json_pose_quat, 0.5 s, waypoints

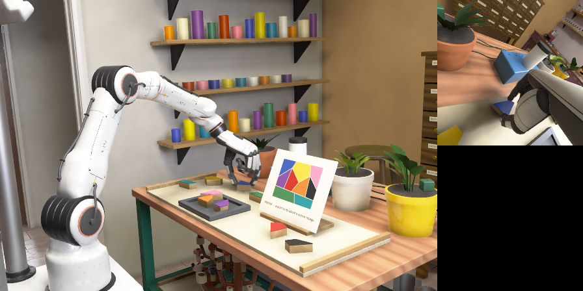R 702 163 48, 0 0 -100, 75 -66 0, 24, tips 21 35 176, 22 97 178, 9 62 101, -14 57 90, -30 56 81. Base. Camera -204 -1054 483, 54 82 -20, 83 -56 -4
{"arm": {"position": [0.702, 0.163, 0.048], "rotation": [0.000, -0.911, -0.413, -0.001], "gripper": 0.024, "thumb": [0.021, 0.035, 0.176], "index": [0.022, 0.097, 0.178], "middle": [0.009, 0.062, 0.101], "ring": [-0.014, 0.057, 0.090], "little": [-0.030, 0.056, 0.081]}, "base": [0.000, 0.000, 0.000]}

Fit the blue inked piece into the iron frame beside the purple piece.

{"arm": {"position": [0.677, 0.139, 0.088], "rotation": [0.005, -0.802, -0.597, -0.002], "gripper": 0.009, "thumb": [0.022, 0.044, 0.175], "index": [0.023, 0.089, 0.176], "middle": [0.009, 0.062, 0.094], "ring": [-0.015, 0.058, 0.083], "little": [-0.030, 0.058, 0.075]}}
